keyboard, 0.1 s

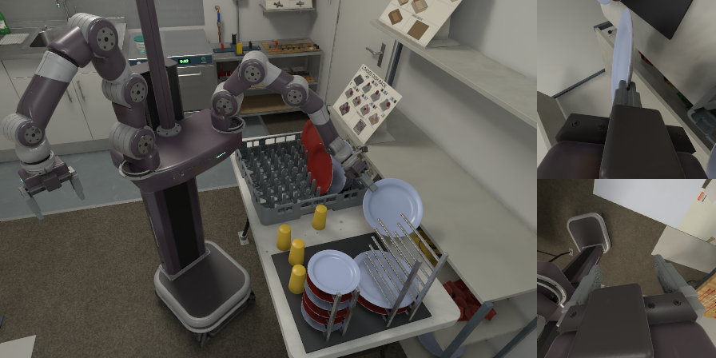R -529 644 643, -1 100 0, -70 -1 -72, 94. L 429 879 995, 68 55 -48, -10 73 68, 5. Base. Camera 1083, 2 65 76, 100 -3 0

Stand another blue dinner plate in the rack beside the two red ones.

L> a8 r13 w14 i3 e2 x4
